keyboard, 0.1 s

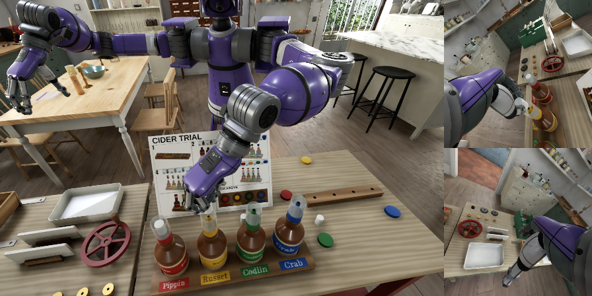R -518 233 537, 0 100 0, -36 0 -93, 96, tips 15 -12 123, 21 106 124, 4 106 125, -13 107 122. L -47 355 263, 0 100 0, 83 0 55, 14, tips 15 -31 124, 24 -60 125, 7 -61 125, -10 -42 56. Base. Camera 643, -2 62 78, 100 4 0

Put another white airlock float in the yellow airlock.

L> f2 x14
